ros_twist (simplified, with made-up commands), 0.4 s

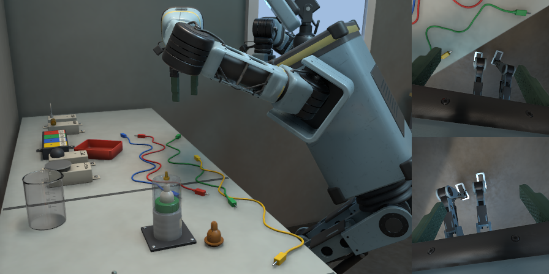R 324 -174 1018, 0 0 -100, 0 -100 0, 110. L 450 199 1037, 0 0 -100, 0 -100 0, 110. Base. Camera -132 1305 1273, 40 -87 -29, -91 -42 1

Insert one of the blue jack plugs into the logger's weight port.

right_twist: {linear: {x: 0.000, y: 0.000, z: 0.000}, angular: {x: 0.00, y: 0.00, z: 0.00}}
right_gripper: {position: 0.110}
left_twist: {linear: {x: 0.000, y: 0.000, z: 0.000}, angular: {x: 0.00, y: 0.00, z: 0.00}}
left_gripper: {position: 0.110}
cmd_vel: {linear: {x: 0.102, y: -0.042}, angular: {z: -0.180}}
